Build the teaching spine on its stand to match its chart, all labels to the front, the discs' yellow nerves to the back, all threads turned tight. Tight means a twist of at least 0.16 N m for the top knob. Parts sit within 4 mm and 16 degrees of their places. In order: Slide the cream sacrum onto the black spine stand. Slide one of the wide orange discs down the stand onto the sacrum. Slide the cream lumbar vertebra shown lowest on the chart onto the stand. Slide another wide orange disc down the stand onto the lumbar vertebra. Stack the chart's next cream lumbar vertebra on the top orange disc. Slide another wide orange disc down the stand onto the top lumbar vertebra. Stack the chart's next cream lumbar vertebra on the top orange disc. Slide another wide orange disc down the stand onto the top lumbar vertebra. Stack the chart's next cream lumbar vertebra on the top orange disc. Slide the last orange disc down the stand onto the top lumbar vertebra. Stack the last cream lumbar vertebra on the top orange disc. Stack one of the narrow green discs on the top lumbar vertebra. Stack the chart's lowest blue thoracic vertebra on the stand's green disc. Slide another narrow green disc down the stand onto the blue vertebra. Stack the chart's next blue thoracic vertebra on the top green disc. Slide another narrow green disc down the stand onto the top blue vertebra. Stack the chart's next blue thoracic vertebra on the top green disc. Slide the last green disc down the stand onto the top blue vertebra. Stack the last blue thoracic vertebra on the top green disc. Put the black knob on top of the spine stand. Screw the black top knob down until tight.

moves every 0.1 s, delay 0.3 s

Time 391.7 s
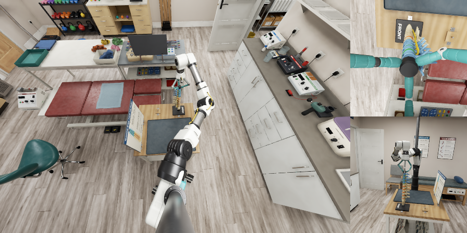C562 R513711432500600500411500545024t500482666i517509667m485510667e557673362 E431561

Rt500505498i489497495m507495496
hold
R500497498
Rt500504498i493497496m506497497
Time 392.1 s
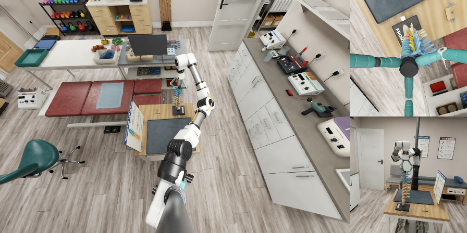C562 R513711432500600500436500577024t500482666i516509667m485509667e557674361 E431561

Rt500501499i498499499m502499499
Rt500499500i501500500m500501500
Rt500499500m499501500
Rt500498500i502501500m498501500
Rt500498500i502501500m498501500
Rt500495500i505503500m495502500
R500499498
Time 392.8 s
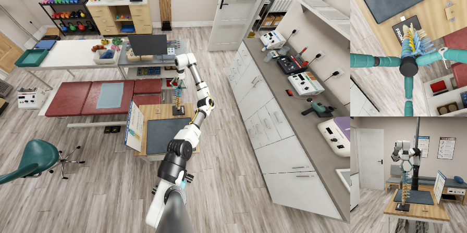C562 R513711432500600500437500577027t500480667i518510668m483510668e557674362 E431561

Rt500497500
hold
R500499498500493500500
R500499498500473500500
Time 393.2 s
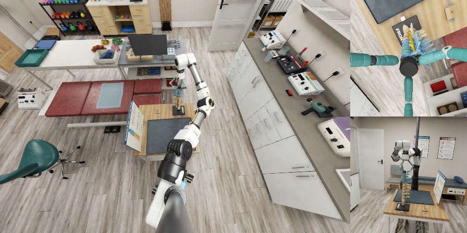C562 R513711432500600500437500577038t500475667i522513668m478512668e557674362 E431561

R500499498500451500500e502490501
R500498498500435500500
R500499498500428500500
R500498498500426500500
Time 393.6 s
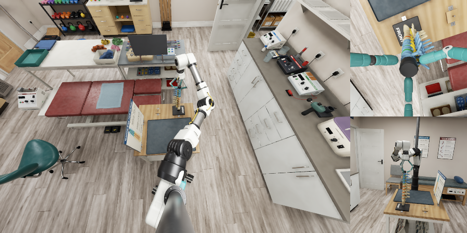C562 R513711432500600500426500567039t500475667i523513668m478513668e557674362 E431561

R500499498500426500500
R500499499500426500500
R500499499500426500500
R500499499500426500500
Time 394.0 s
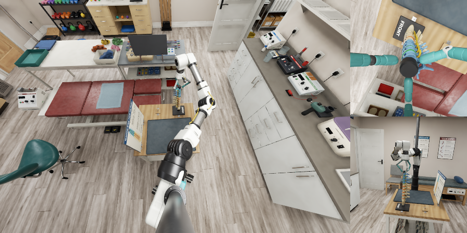C562 R513711432500600500400500495039t500475667i523513668m478513668e559671361 E431561

R500498498500426500500
R500499498501425500500
R500499498501425500500
R500499498500425500500
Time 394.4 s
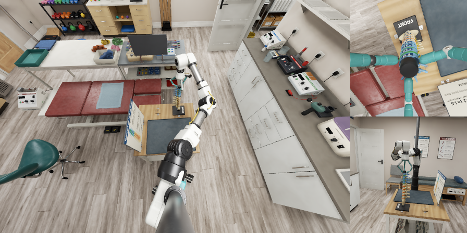C562 R513711433500600500436500423039t500475667i523513668m478513668e559670362 E431561

R500499498500426500500e496499503
R500498498500426500500e496502502
R500498498500426500500
R500498498500426500500
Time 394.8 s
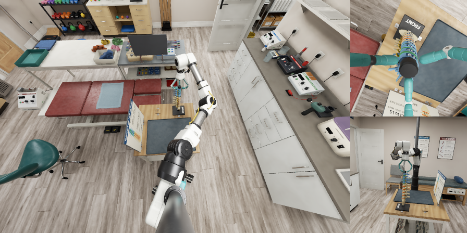C562 R513711433500600500514500401039t500475667i523513668m478513668e559669361 E431561

R500499498500426500500
R499499498500426500500
R499499498500426500500e496502502
R500498498500425500500
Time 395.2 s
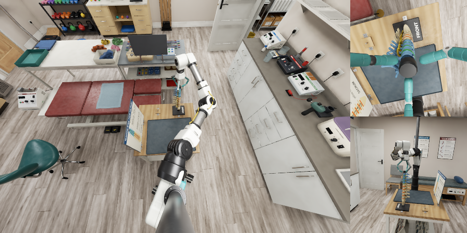C562 R514711433500600500582500443039t500475667i523513668m478513668e559670361 E431561

R500498498500425501500
R500498499500426501500
R500499498500426500500e497500502
R500499498500426500500
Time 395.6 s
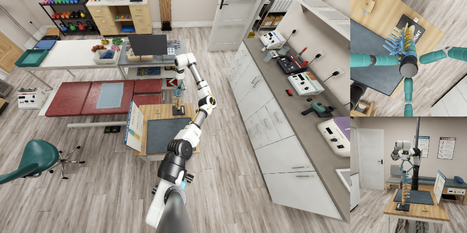C562 R513711432500600500598500522039t500475667i523513668m478513668e559670362 E431561

R500499498500426500500
R500498499500426500500
R500498498500432500500
R500498498500453500500
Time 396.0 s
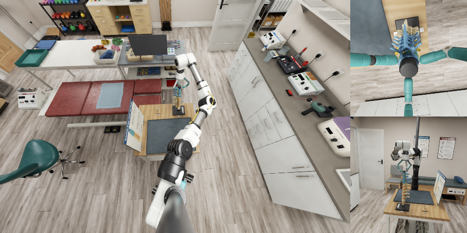C562 R513711432500600500550500587039t500475667i523513668m478513668e559670361 E431561

R500499498500475500500
hold
hold
hold
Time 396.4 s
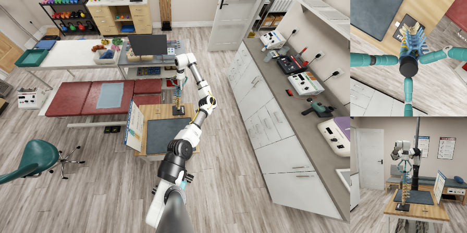C562 R513711433500600500484500599039t500475667i523513668m478513668e559670361 E431561

Rt500501500i499499499m501500499
Rt500505500i495497499m505498499
Rm505498500
Rt500505500i496498500m504498500
Rt500505500i496498500m504497500
Rt500501500i500500501m504497500
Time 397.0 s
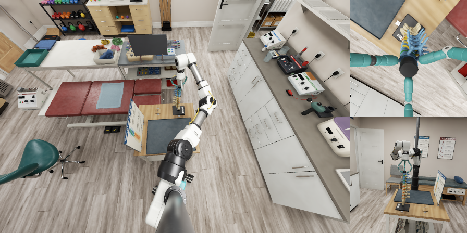C562 R514711433500600500480500598035t500476667i521512667m479512667e559670361 E431561

Rt500499500i501500500m504497500
Rt500503498i496498498m503498498
Rt500508496i491495495m506496496
hold
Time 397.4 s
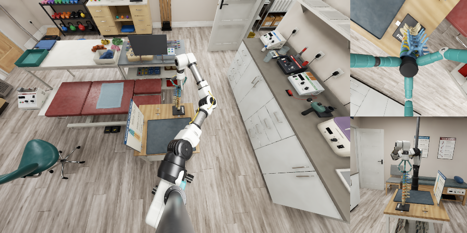C562 R514711433500600500480500598027t500480668i519511668m484509668e559670361 E431561

Rt500508496i491495496m507496496
R500498498500516500500
R500498498500539500500
R500498498500559500500
R499498498500569500500m507495496
R500498498500573500500t500508496i491494495m508494495
